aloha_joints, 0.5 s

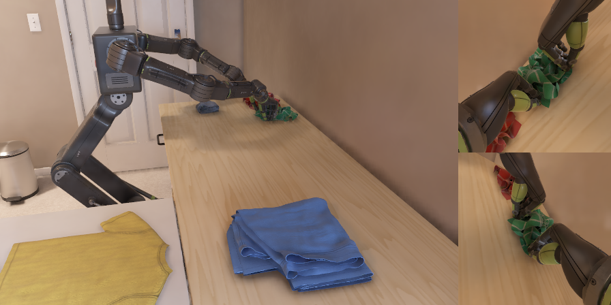R joints 66 16 -75 47 88 -38 -28, 663 -46 796, 10 12 -99, 67 73 15, 0, tips 15 44 124, 22 50 126, 4 47 125, -12 47 121, -28 49 110. L joints 78 19 -104 66 46 -37 59, 659 66 797, 14 -2 -99, -95 27 -14, 0, tips 14 -41 126, 21 -50 125, 4 -48 126, -13 -47 122, -28 -49 109. Torso joints 392. Base. Camera 131 -1762 1423, 18 89 -41, 98 -21 -2
[1.366, 0.332, -1.818, 1.144, 0.804, -0.640, 1.024, 0.00, 0.014, -0.041, 0.126, 0.021, -0.050, 0.125, 0.004, -0.048, 0.126, -0.013, -0.047, 0.122, -0.028, -0.049, 0.109, 1.155, 0.271, -1.304, 0.826, 1.530, -0.660, -0.491, 0.00, 0.015, 0.044, 0.124, 0.022, 0.050, 0.126, 0.004, 0.047, 0.125, -0.012, 0.047, 0.121, -0.028, 0.049, 0.110, 0.392, 0.000, 0.000, 0.000]

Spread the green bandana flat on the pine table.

[1.362, 0.334, -1.819, 1.146, 0.794, -0.640, 1.032, 0.01, 0.020, -0.082, 0.105, 0.018, -0.028, 0.114, 0.005, -0.037, 0.120, -0.013, -0.047, 0.122, -0.028, -0.050, 0.109, 1.154, 0.273, -1.305, 0.830, 1.529, -0.657, -0.489, 0.00, 0.020, 0.078, 0.105, 0.019, 0.030, 0.116, 0.005, 0.038, 0.120, -0.012, 0.047, 0.122, -0.028, 0.049, 0.110, 0.392, 0.000, 0.000, 0.000]
